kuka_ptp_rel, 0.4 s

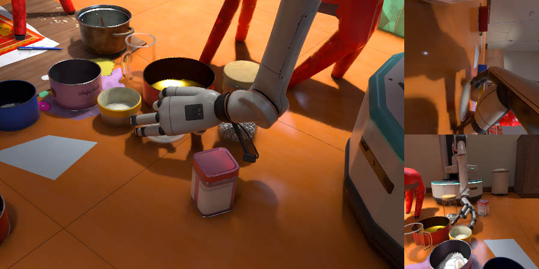R joints 24 87 85 27 -66 -45, 659 -341 21, 22 -76 -61, 97 21 9, 123, tips 20 -6 176, 34 138 178, 9 139 177, -14 57 94, -30 55 84. Torso joints 18. Camera 734 583 713, -14 -78 -61, -99 13 7

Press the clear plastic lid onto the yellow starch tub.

PTP_REL {A1 0.01, A2 0.63, A3 -0.64, A4 -0.02, A5 0.05, A6 -0.03}
GRIP(113.6)
SET_thumb({thumb_x -0.2, thumb_y 5.8, thumb_z -0.4})
SET_index({index_x -0.3, index_y -6.9, index_z -0.1})
SET_middle({middle_x 0.0, middle_y -7.0, middle_z 0.1})
